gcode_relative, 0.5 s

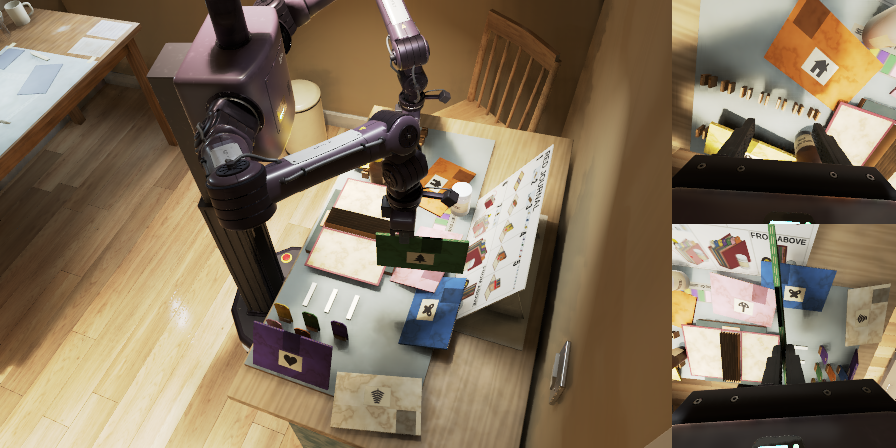R 450 -298 288, 0 1 -100, -2 -100 -1, 5. L 436 159 138, 0 -1 -100, 1 -100 1, 75. Base. Camera 498 -952 1185, -17 59 -79, 98 15 -10

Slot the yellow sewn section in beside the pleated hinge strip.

T1 G91 G1 X-1.3 Y-0.6 Z0.3 A0.0 B-0.1 C0.0 S0.4
T2 G91 G1 X-1.1 Y-0.5 Z0.6 A0.0 B-0.1 C0.0 S75.1
M100 (base) 23.2 31.1 2.6
